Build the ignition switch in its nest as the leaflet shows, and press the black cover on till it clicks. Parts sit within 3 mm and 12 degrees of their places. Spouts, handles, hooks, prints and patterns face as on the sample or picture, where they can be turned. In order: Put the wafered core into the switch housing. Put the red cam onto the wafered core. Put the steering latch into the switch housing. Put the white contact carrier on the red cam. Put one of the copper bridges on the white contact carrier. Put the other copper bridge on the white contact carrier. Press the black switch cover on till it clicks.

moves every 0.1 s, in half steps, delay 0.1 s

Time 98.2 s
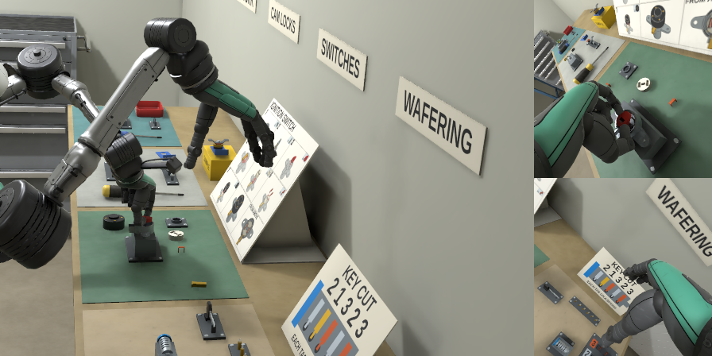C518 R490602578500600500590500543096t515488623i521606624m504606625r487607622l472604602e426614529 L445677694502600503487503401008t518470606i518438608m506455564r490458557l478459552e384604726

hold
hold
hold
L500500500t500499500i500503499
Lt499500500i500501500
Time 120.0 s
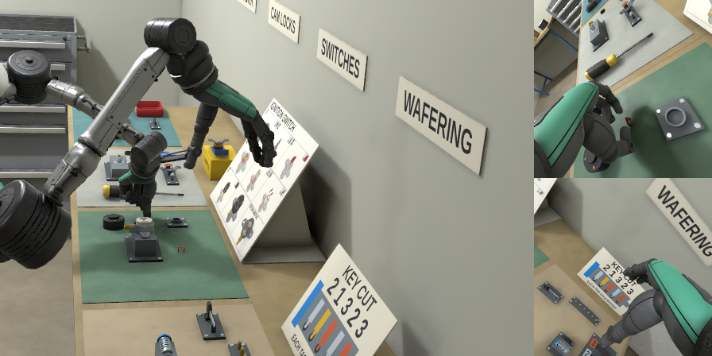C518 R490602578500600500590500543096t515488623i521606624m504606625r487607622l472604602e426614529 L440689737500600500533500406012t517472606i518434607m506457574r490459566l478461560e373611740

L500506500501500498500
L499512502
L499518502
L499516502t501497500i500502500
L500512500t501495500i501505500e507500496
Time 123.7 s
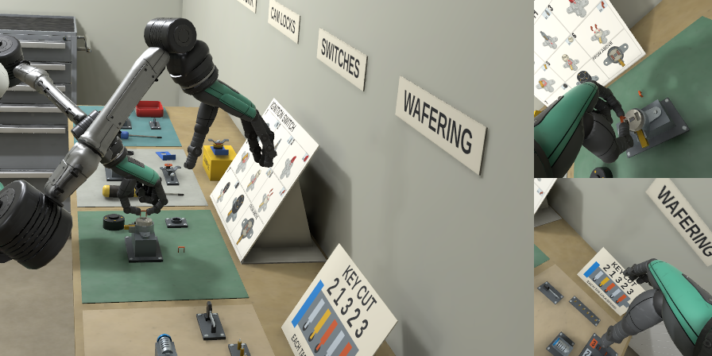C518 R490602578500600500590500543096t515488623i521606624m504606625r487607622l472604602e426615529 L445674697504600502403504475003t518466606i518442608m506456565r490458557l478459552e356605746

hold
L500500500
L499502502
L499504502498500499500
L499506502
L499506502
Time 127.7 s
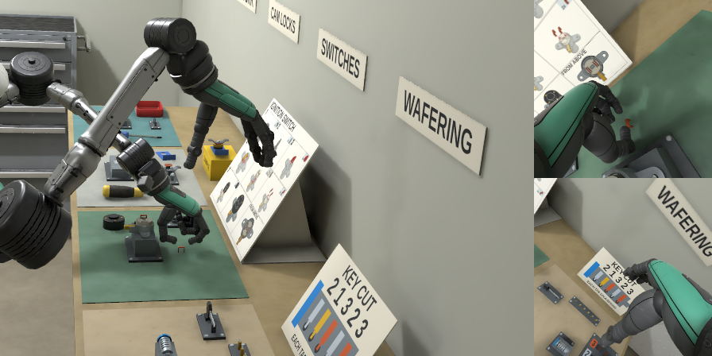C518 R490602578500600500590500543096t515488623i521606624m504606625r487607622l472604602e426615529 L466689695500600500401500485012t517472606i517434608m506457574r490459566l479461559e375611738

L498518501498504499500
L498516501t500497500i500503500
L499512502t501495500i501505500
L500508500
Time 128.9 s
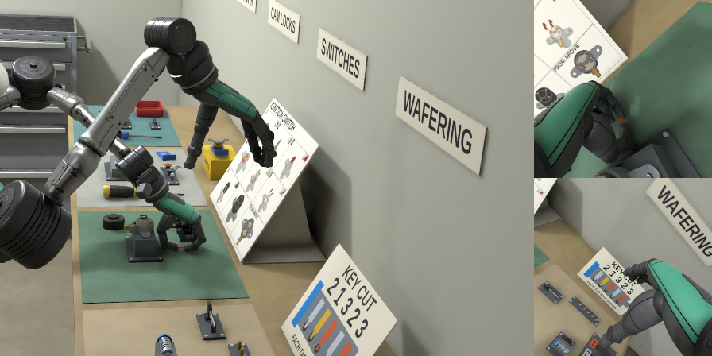C518 R490602578500600500590500543096t515488623i521606624m504606625r487607622l472604602e426615529 L466693695500600500401500486004t517468605i518441607m506457573r490459565l479461559e375614739

L500490500i500504499m500500497r500500497l501499498
L500478500t500497499m500500497l500500498
L500454500m500500497r500500497l500500498
L498430499i501504498m500500497l500499498e482464499
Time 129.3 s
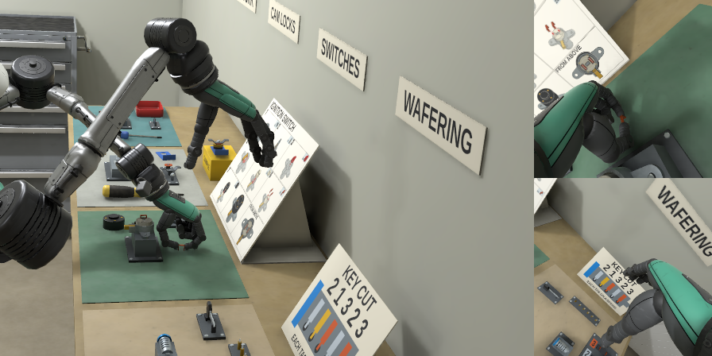C518 R490602578500600500590500543096t515488623i521606624m504606625r487607622l472604602e426615529 L466691695500600500401500486002t518466606i518442608m506457569r490459561l479461555e375613739

L494416498
L488416497500498500500m500499498r500499498l500499499
L471432494501494498500
L450450492501490498500
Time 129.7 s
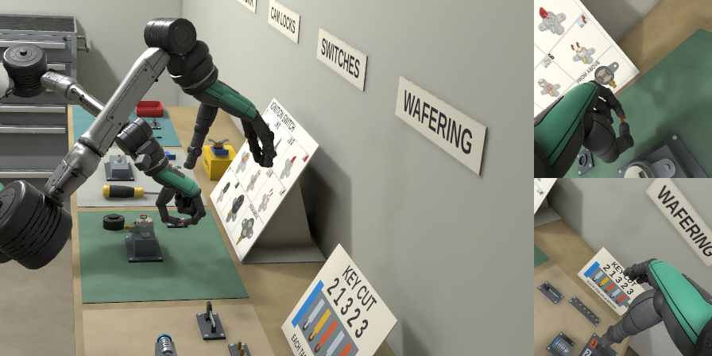C518 R490602578500600500590500543096t515488623i521606624m504606625r487607622l472604602e426615529 L465676695500600500401500486002t518466606i519441608m506456566r490459559l479460553e371606739

L430474489501488496500e454474514
L425494487503486497500
L435514488502488499500
L455528491500492500500
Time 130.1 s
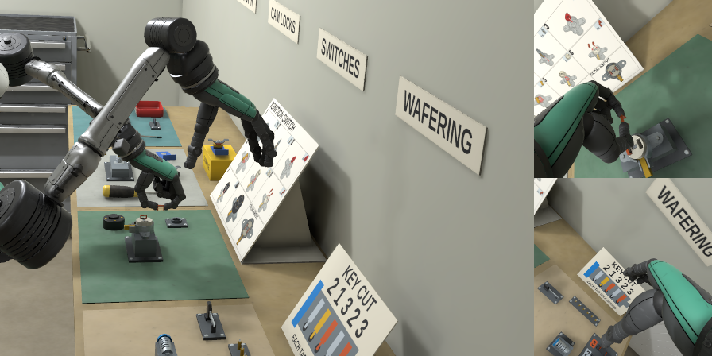C518 R490602578500600500590500543096t515488623i521606624m504606625r487607622l472604602e426614529 L455669694503600500402503479003t518466606i519441608m506456565r490459558l479460553e362601742

L478528498500496500500
L492518500
L498508499
hold
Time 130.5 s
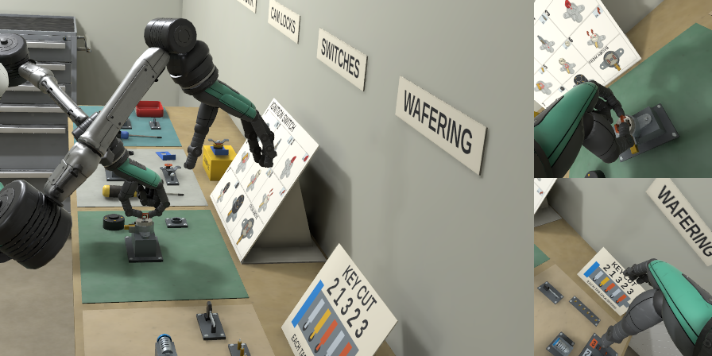C518 R490602578500600500590500543096t515488623i521606624m504606625r487607622l472604602e426614529 L447673692504600501404504474003t518466606i519441608m506456565r490459558l479460553e361603743

hold
hold
L499502502498498499500
L499506502498496499500
L499506502498496499500
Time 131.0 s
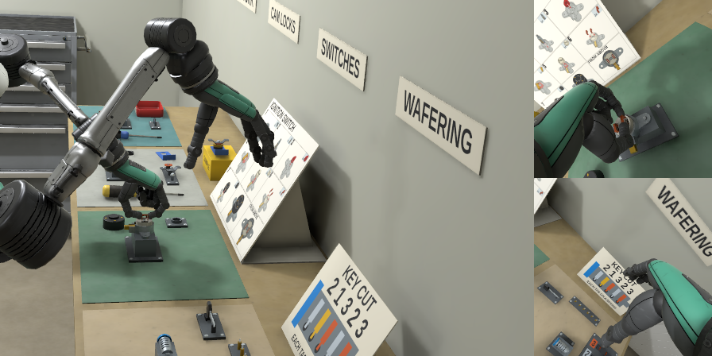C518 R490602578500600500590500543096t515488623i521606624m504606625r487607622l472604602e426614529 L446674692504600501404504474003t518466606i519441608m506456565r490459558l479460553e361603744

L500506500
L500504500
L500504500
hold
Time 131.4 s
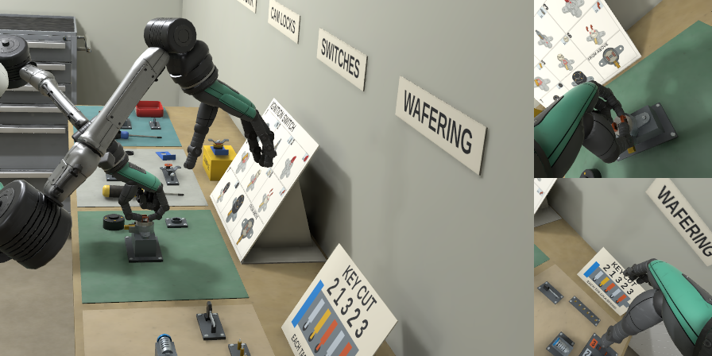C518 R490602578500600500590500543096t515488623i521606624m504606625r487607622l472604602e426614529 L446676692504600500404504472003t518466606i519441608m506456565r490459558l479460553e361604744

hold
hold
L500502500t500499500i500502499
Lt501500500i500501500
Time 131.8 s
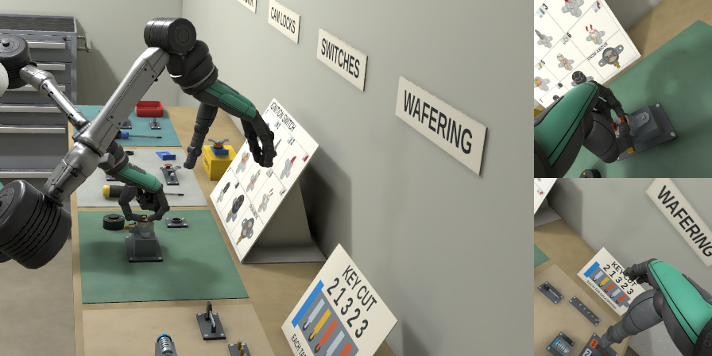C518 R490602578500600500590500543096t515488623i521606624m504606625r487607622l472604602e426614529 L446676693504600500404504472003t518466606i519442608m506456565r490459558l479460553e361604744

Lt500501500i500499500
Lt500502500i500498500
Lt500503501i500497500
L500498500t500504501i500497500
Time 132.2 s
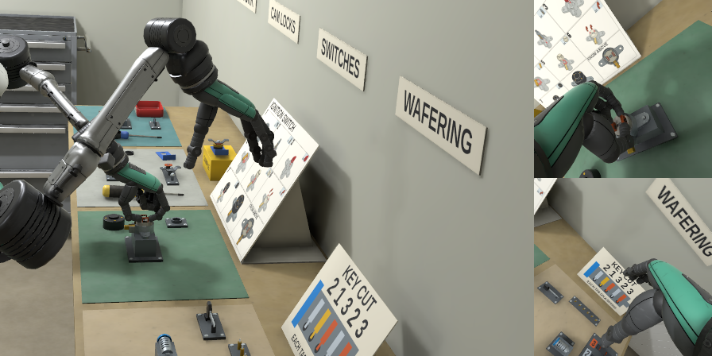C518 R490602578500600500590500543096t515488623i521606624m504606625r487607622l472604602e426614529 L446676692504600500404504472004t518467606i518440608m506456565r490459558l479460553e361604744

L499490502t500505501i500496500
L497482503t500504500e492490498
L493476509500506500500t499507501i499492500m500501504r500500502l500500502e480492505
L487478517499514502500t499504500m500500506l500500503e465496513
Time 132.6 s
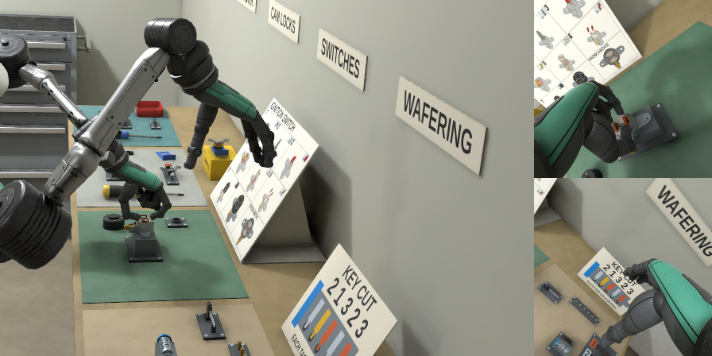C518 R490602578500600500590500543096t515488623i521606624m504606625r487607622l472604602e426614529 L446674693504600500404504472011t518472606i518436608m506456565r490459558l479460553e360603744

L478486533501524502500i499495500m500500506r500501506l500501503
L469494545502532501500m500500505l500500502
L464502552499536502500r500501505l500500502
L464506552499536502500m500500502l500500502
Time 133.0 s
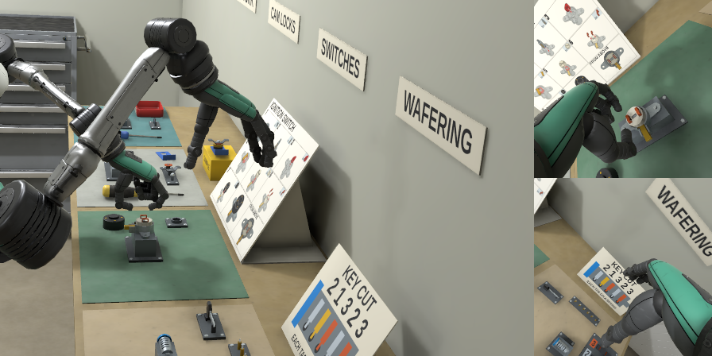C518 R490602578500600500590500543096t515488623i521606624m504606625r487607622l472604602e426614529 L442671699503600501401503487018t517476607i517430608m506456572r491460563l478460556e350605748

L464510552499536502500
L464516552501536502500m500500501l501501502
L466520555502538501500
L466522553501538502500e448536508
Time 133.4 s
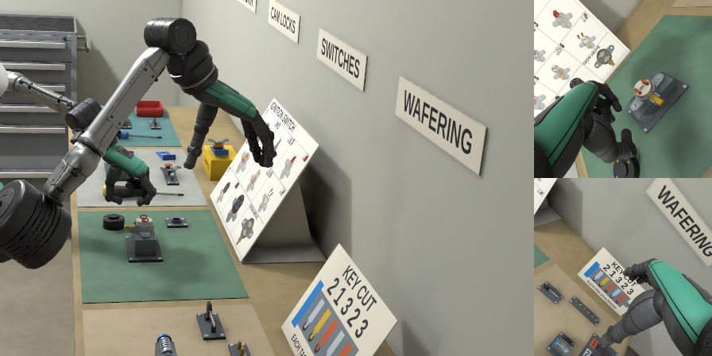C518 R490602578500600500590500543096t515488623i521606624m504606625r487607622l472604602e426614529 L435673710502600500401502512018t517476606i517430608m506456574r491460565l478461558e335614754

L466524553499536502500l500500501e455532504
L467524549499534502500e462526502
L474526540502528501500e472526503
L482526528502520501500e485518500
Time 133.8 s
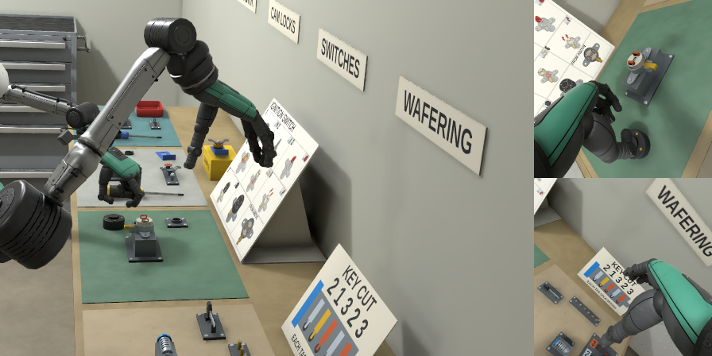C518 R490602578500600500590500543096t515488623i521606624m504606625r487607622l472604602e426614529 L428679721501600499407501537018t517476606i517430608m506456574r491460566l479461559e325621755

L489524516502512501500
L498516506
L500508500
hold
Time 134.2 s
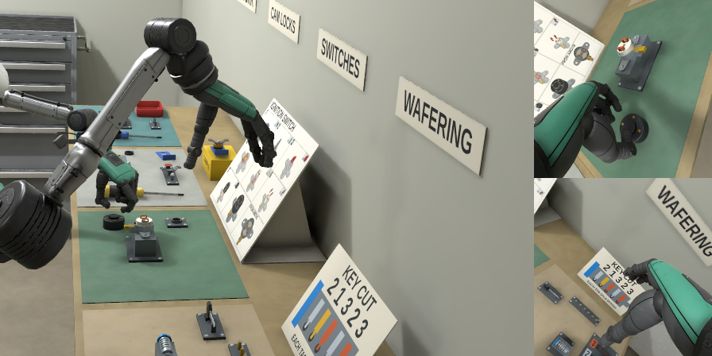C518 R490602578500600500590500543096t515488623i521606624m504606625r487607622l472604602e426615529 L425683725500600500411500546018t517476606i517430608m506456574r491460566l479461560e323624755

hold
L500500500
L500502500
L499508504499500502500
